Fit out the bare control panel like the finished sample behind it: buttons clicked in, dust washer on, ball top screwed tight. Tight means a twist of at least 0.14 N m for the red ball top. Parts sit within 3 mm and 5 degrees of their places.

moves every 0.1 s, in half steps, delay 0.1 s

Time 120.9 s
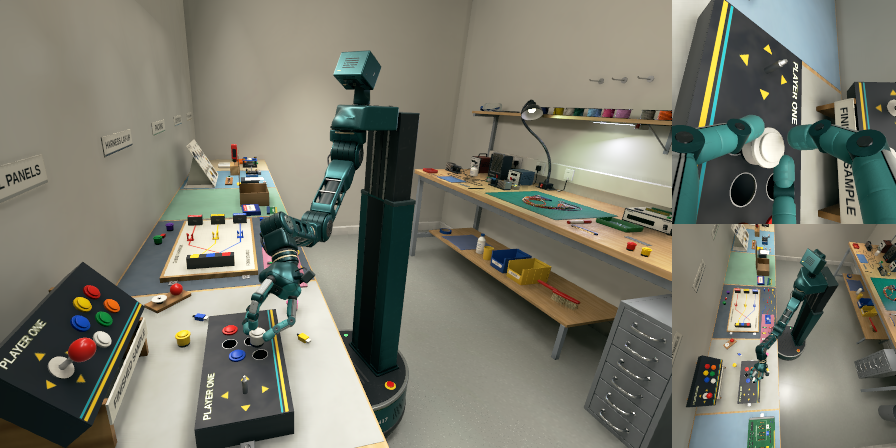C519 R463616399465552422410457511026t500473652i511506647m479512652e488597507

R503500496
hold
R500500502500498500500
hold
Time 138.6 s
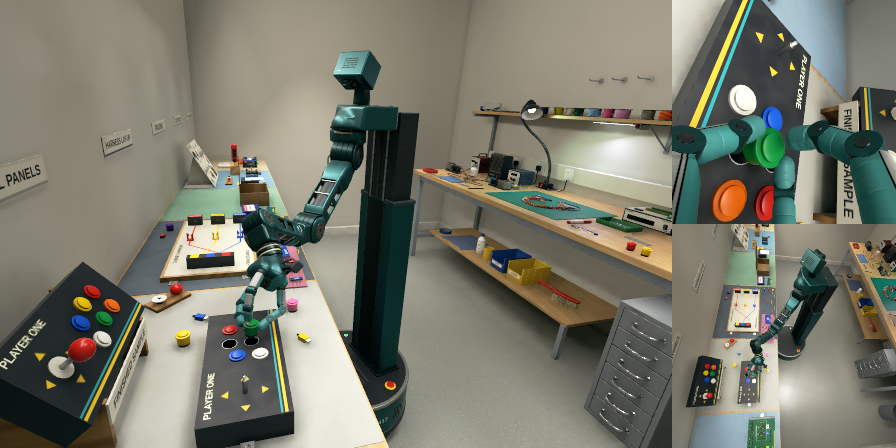C519 R457617409479552417410457496025t500474652i510506647m479512651e482601512

R500526500
R500524500
R500514500
hold
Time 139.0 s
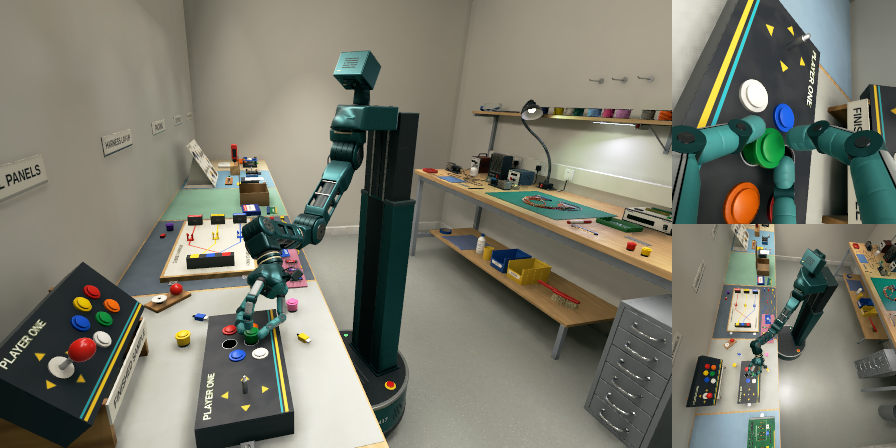C519 R457622409479552417410457496025t500474652i510506647m479512651e482602513

hold
R500506502t500508497m508494497
R500510500t500503499m503498499
R500510500t500499500m499500500
R500506500i501501500
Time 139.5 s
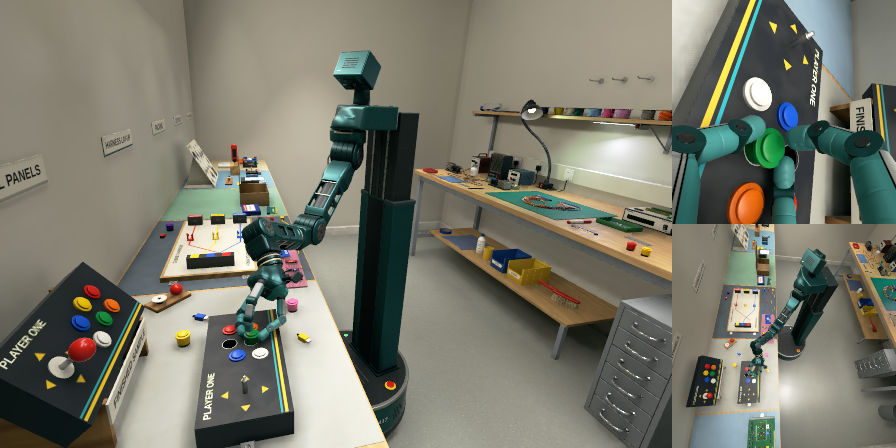C519 R457623409479552417410457496025t500473652i510506647m478513652e482603513

Rt500498500i502501500m499501499
Rt500498500i503502501m499501500
Rt500496500i504502501m497502500
Rt500497500
